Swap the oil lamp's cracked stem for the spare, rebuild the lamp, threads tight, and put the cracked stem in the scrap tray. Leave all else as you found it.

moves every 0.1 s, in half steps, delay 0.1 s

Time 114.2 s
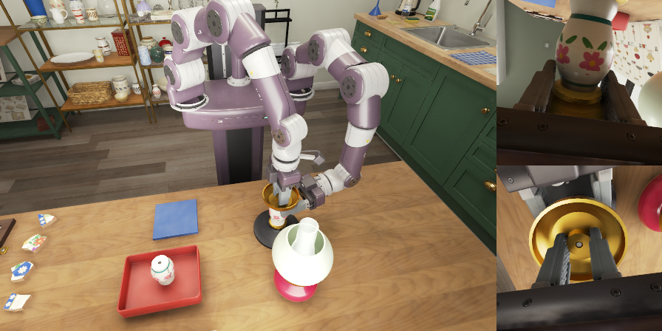C543 R524650375500600501532501405027e491543410 L520657373408522466535500406055e570577403

hold
R498498501500512500500
R498498501500524500500
R498498501500520500500
hold
R499498503500504500500
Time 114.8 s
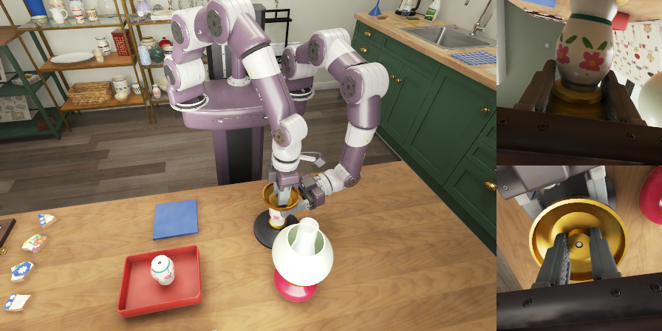C543 R524650375500600501523501403027e491543410 L520657373408522466535500406055e570577403

hold
hold
R499498503500502500514 L498498501500500500520
hold
hold
hold
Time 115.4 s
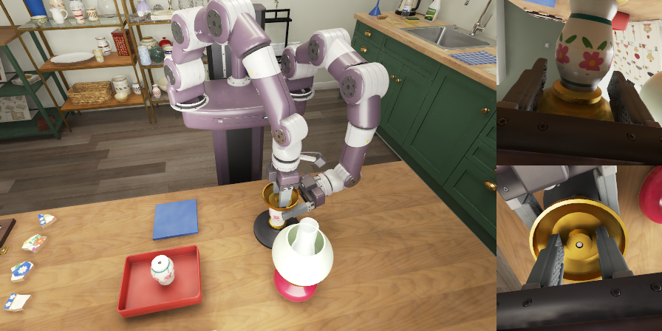C543 R524650375500600501522501402041e491543410 L520657373408522466535500406075e570577403

R498494501 L502498504
R498474501 L519494510
R496454502 L539488517
R491446499499492498500 L552484522
R485452495499478498508 L557484522500500500505
R471472486498450496500 L554486517
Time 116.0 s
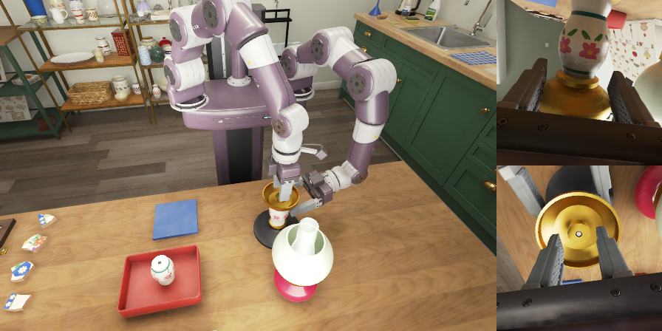C543 R524643374500600500523500403041e488539412 L528656376408522466535500406075e576575406

R455490475497426493510 L551490509
R446500472495412493500 L546496496503500492500
R444500473493408494506 L542504481507500484504
R444500473493406494500 L536512466507500480500
R444500473491406495507 L532518457508498477500
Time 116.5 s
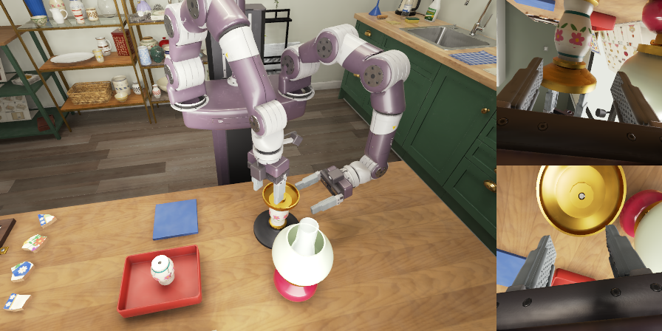C543 R513640368506600499577495436062e480535411 L541654376410527466535500406084e584572411

R444502473490406496500 L530522451509498475500
R446502472490406496506 L531522449509498475504
R454510471488408496500 L533522448509498475500
R461520468485412495504 L534522450509498475500
R476528467481424486500 L532522450509498475500
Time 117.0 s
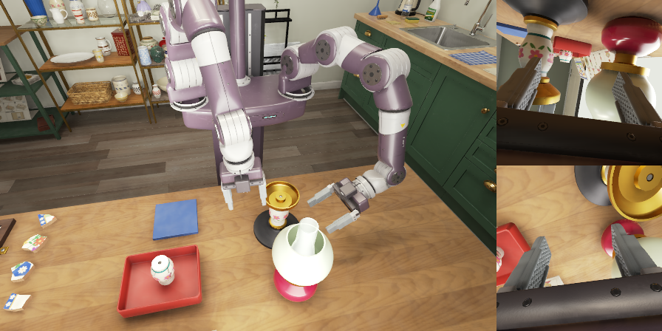C543 R499641360513599498598488516075e471535407 L550660363418548469536500407088e582571408

R488534466478438477504 L534520450509498475506
R497544467476446473500 L532520450509498475500
R501550465473448472504 L532520450507498475500
R505552464471448471500 L531518453508498477500
R506552463467450472507 L527516461507498480500
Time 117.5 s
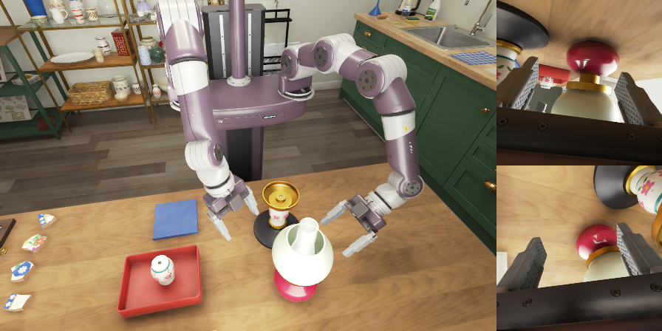C543 R497652351534594492569481570087e464545400 L559666350431567473537500407094e579574404

R508554462463452472500 L516510476504498488500
R509552464461454473500
R507544469465460478500 L499498503499498498500
R506534478473470481500
R504518488484482487500
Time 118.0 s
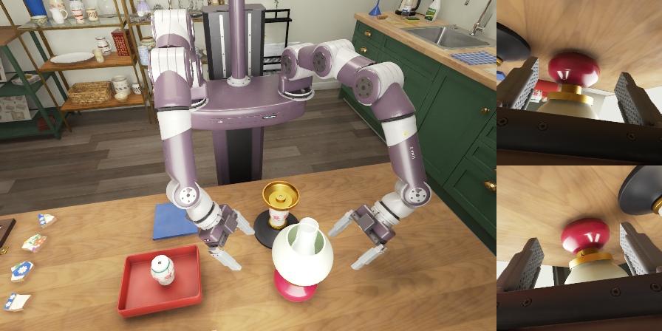C543 R499665341560579486530495595094e457567394 L563669344438574475538500407094e578576402

R501506497
hold
hold
hold
hold
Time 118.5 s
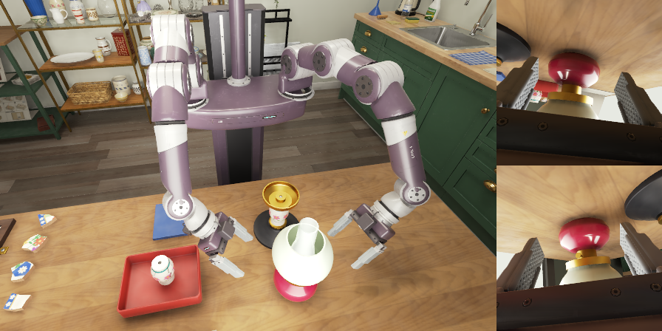C543 R499668339565574485522500597094e456572392 L563669344438574474538500408094e578576402

R508506499 L490506497
R518516497 L481514495
R532528494 L470526490
R542536492 L462534487
R548542491500502500500 L456540483
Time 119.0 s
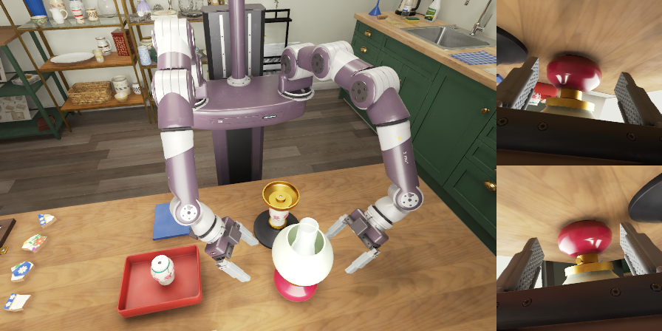C543 R504673338565575485522500597094e458576391 L559673342438574475538500407094e576579400

R550542490 L455542484
R545536493 L460536486
R537528496 L465526488
R530518494 L473516492
R526512494 L475510493
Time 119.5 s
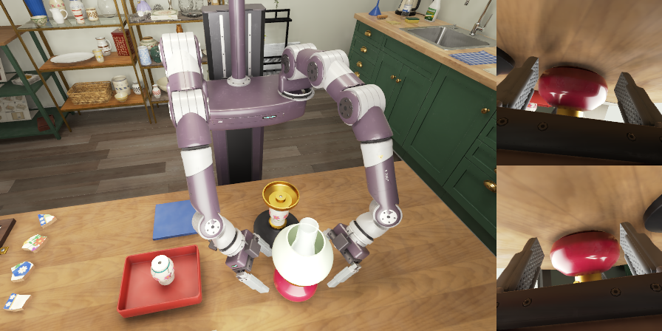C543 R516682335565575485523499597094e465587389 L549683338438574475538500407094e570588397

R523508497 L478506494
R518504497 L481504495
R511502500 L488502496
hold
hold
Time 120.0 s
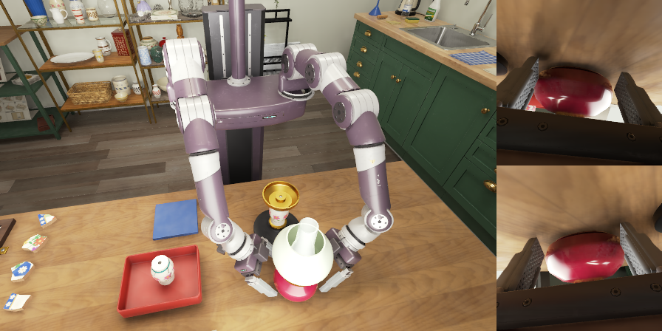C543 R520684334565575485523499597094e469590388 L544685336438574474538500408094e567590396

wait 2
R501500502 L499500503
R503504501 L496502502
R504504500 L494504500
R506502500 L491502499
R508500499 L491500499
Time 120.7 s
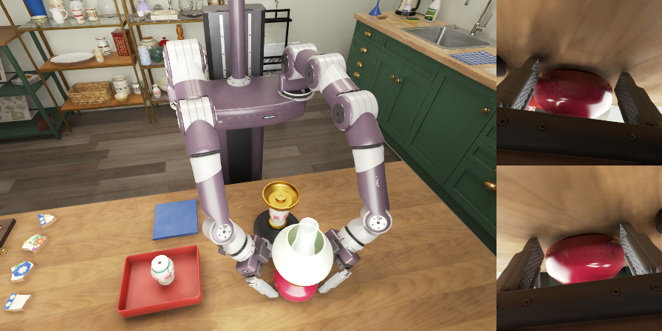C543 R521685334565575485523500597094e469591388 L544685336438574474538500408094e566591396

R509500501 L488500498
R511500500 L488500498
R513500501 L487500499
R515500500499500498500 L483500500
R516498502
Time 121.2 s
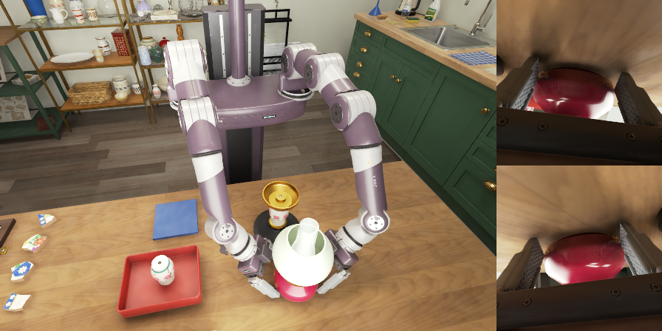C543 R522685334564575484524500597094e470592388 L543685335439575474539500408094e565591395

R516496502 L481498501
R516494502 L481494501
R516488502 L483490500499504503500
R516484502 L484486502
L482486503
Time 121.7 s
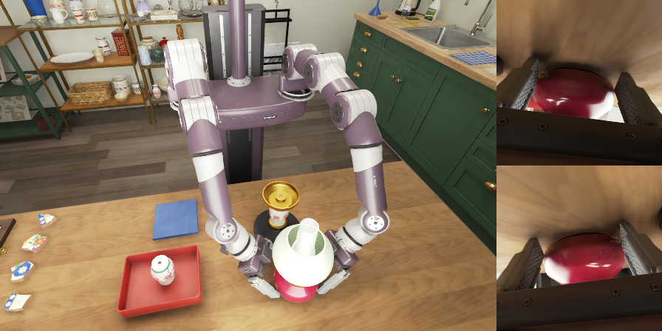C543 R522685334564576484525500597094e470591388 L543685335440576474539500408094e565590395

hold
hold
hold
R516480502 L482482503
R514464503 L482468503
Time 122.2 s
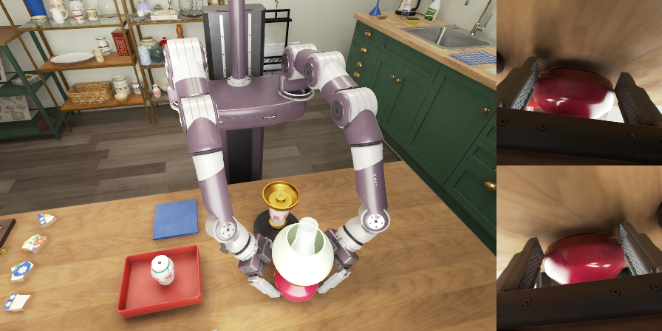C543 R522684334563576484525499597094e470590388 L543684335440576474539499408094e565589395

R514448503 L482450503
R514438503 L482440503
R516426502 L482430503
R516420502 L482422503
R516416502 L482418503
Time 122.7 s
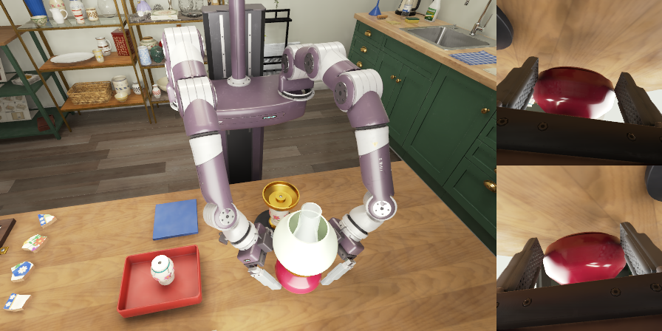C543 R522671334563576484525500597094e470580390 L543671335440576474539499408094e565578396

R514416503 L482418503
R514416503 L482418503
R514416503 L482420503
R514418503 L482420503
R515420505 L481422506
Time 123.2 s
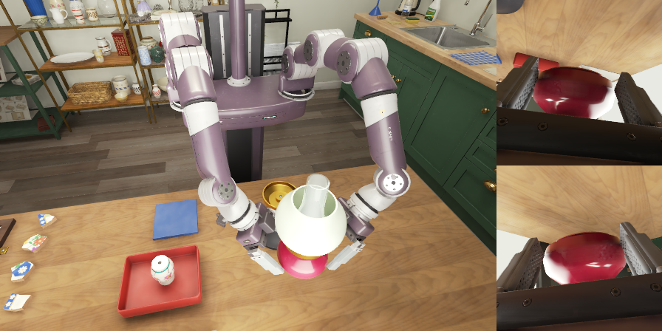C543 R522651334563576484525500597094e469564394 L543651335440576474539499408094e563562400

R511430517 L479432517
R508442531 L476444531
R506458547 L474460547
R503470561 L470472560
R500482574 L467486574
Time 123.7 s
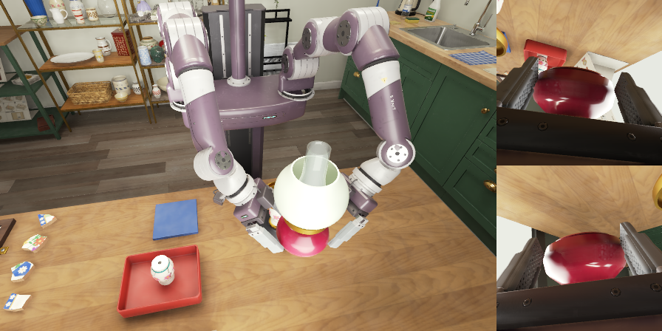C543 R521638341563576484525500597094e467552401 L541638342440576473539499408094e562548407

R500490580 L465492579
R499492582 L464496582
R499492582 L464496582
R499494582 L465496583
R499494582e494482548 L466498581
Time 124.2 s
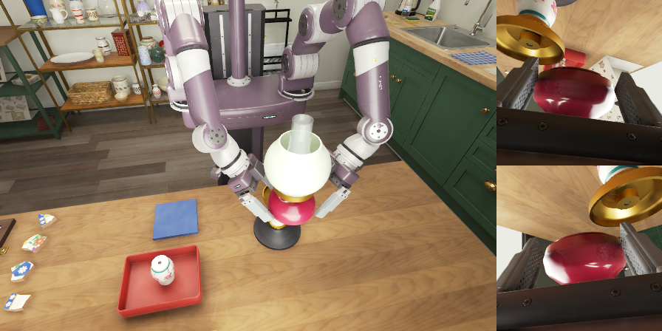C543 R517637361563576483525500597094e463544415 L537637362440576473539498408094e560538416

R501494577 L466498576
R504496568 L469498567
R506504547 L471506546
R511512526e510494487 L476514525e497506499
R515518511e515500472 L480520510e501520487
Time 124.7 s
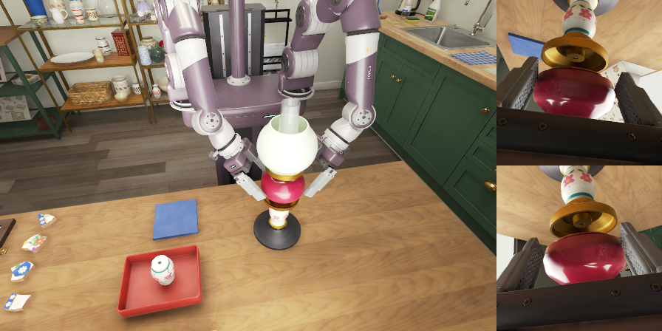C543 R513638376563576483525500597094e460540426 L534638378441576473539498408094e559532423

R517518504e513510478 L482522503e500520483
R517508504e509514490 L482512503e499514487
Re507508495 Le497506493
R516492507
hold
